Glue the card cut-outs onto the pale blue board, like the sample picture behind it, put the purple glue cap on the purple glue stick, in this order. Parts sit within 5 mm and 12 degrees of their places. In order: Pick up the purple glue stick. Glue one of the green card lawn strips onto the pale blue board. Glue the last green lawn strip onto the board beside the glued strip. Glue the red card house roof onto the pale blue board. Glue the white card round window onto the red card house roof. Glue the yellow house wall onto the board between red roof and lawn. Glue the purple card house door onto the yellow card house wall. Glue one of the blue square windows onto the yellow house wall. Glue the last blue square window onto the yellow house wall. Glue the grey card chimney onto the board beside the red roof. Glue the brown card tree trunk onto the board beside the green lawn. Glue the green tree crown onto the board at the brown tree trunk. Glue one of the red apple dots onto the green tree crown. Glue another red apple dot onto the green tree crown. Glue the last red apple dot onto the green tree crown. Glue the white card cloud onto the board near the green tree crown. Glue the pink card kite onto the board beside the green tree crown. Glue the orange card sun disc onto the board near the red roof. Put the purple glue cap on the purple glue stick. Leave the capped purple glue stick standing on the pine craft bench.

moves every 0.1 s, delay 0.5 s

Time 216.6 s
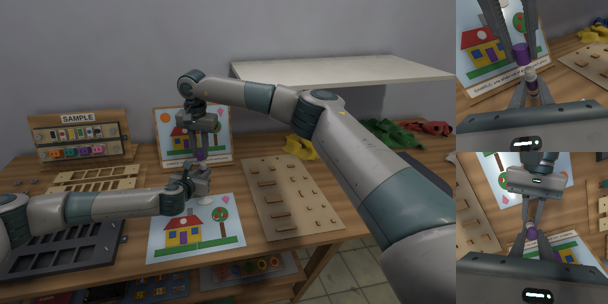C538 R477612392499600500404499528028e554548354 L479632395524543587596500473027e385584307 E488539

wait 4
R500499499
hold
hold
R499506499499500494500
R498512499498500488500
R496516499496499484500
R496514499496499484500
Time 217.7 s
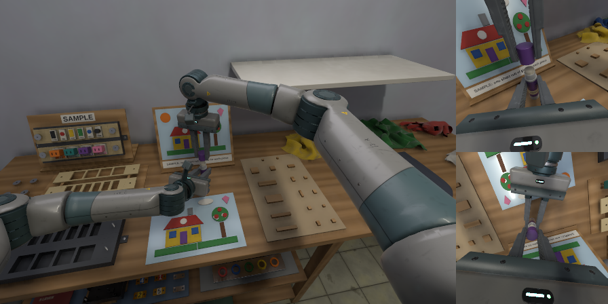C538 R478612391500600500404500528028e554548354 L479632396525543587596500473027e385584307 E488539

R498510499498500488500
R500506498
R503504498
R505503498
R505504498
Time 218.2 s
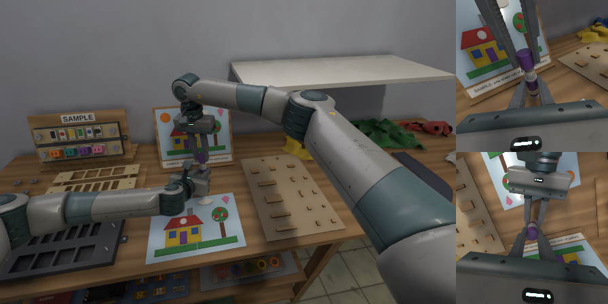C538 R477615391510599497404510527028e545549353 L479632396524543587596500473027e385584307 E488539

R504505499500500502500
R502503499501500506500
R502503499503500511500
R501503499504500515500
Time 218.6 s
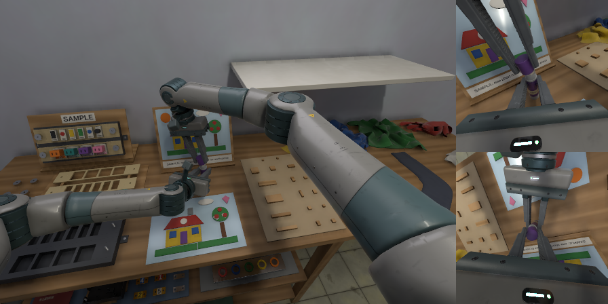C538 R477618391521598495406522527028e536549352 L479632396524542587596500473027e386584308 E488539

R501503499504500516500
R500503499503500512500
R500501499
hold
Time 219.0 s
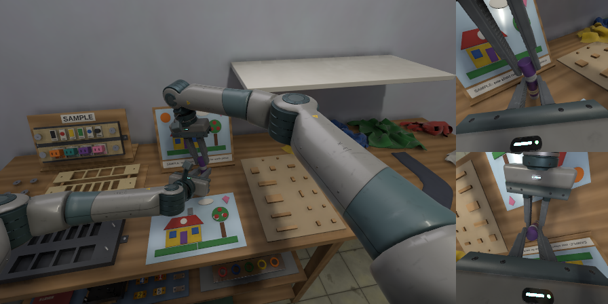C538 R478619391519598495406519527028e540550352 L479632395524543587596500473027e386584307 E488539

hold
hold
R500502499
R501506499
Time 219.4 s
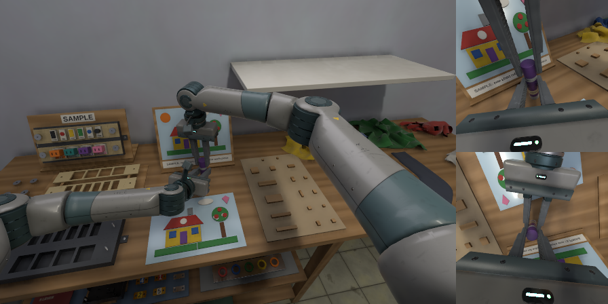C538 R477621391502600500404502527028e553553354 L479632396524543587596500473027e385584307 E488539

R500509499
R500511499
R501514499
R501518499
